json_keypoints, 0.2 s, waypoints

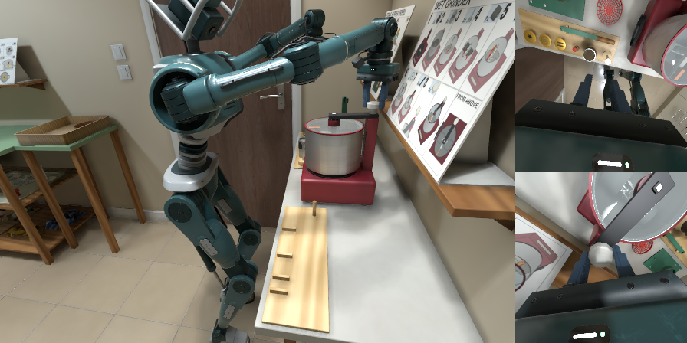R 587 -24 326, 1 0 -100, -71 70 -1, 41. L 421 245 375, -2 1 -100, -12 -99 -1, 32. Base. Camera 306 -905 551, -11 88 -45, 99 8 -7
{"right": {"points": [586.1, -24.1, 445.9, 608.4, -45.5, 326.1, 565.3, -3.0, 325.8]}, "left": {"points": [422.5, 244.5, 495.1, 417.5, 219.7, 374.9, 423.7, 271.1, 375.2]}, "base": [0.0, 0.0, 0.000]}

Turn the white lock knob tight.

{"right": {"points": [585.0, -23.2, 446.0, 599.6, -49.2, 326.3, 573.6, 1.0, 325.6]}, "left": {"points": [422.3, 244.8, 495.2, 417.3, 219.9, 375.0, 423.5, 271.3, 375.3]}, "base": [-0.1, -0.2, 0.000]}
